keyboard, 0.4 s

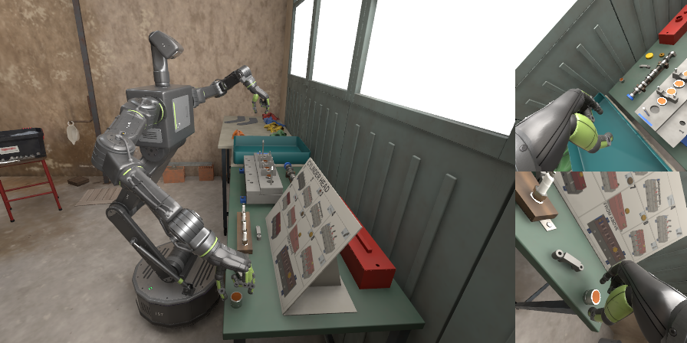R -32 546 474, 12 94 -31, 97 -4 25, 33, tips 15 13 125, 15 80 126, 7 43 74, -10 40 66, -22 39 59. L 28 265 1437, 0 100 0, -99 0 16, 25, tips 15 -19 124, 15 -75 125, 6 -43 74, -10 -40 66, -21 -39 59. Base. Camera 1403, 1 40 92, 100 -3 0

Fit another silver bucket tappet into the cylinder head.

R> a2 f1 s1 x4 thumb 0 5 0 index 0 -5 0 L> x1
